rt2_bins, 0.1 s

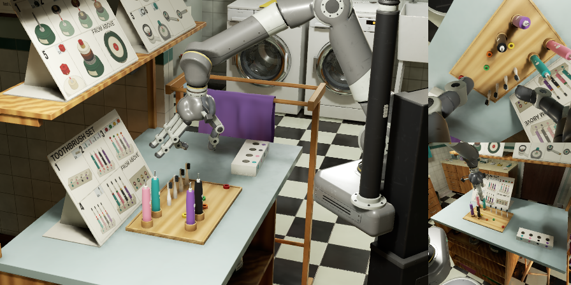R 448 378 1086, 12 -3 -99, 19 98 -1, 62, tips 0 -53 176, 30 121 160, 0 32 161, -30 121 160. Camera -1173 1296 1867, 79 -48 -38, -52 -86 0

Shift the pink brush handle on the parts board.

0 123 146 127 128 126 125 171 128 131 123 128 128 128 128 127 128 128 128 128
